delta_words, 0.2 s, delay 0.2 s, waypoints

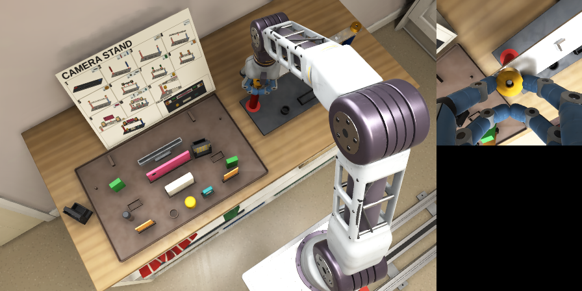R 121 920 520, -1 100 1, 100 1 -4, 25, tips 18 -20 147, 18 21 146, -18 6 142, -18 -6 142. Camera 1097, 0 94 34, 100 0 0

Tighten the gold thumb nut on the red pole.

R left 13 away 6 cw 47 close 15t500514495i500481493m500496498r500504498
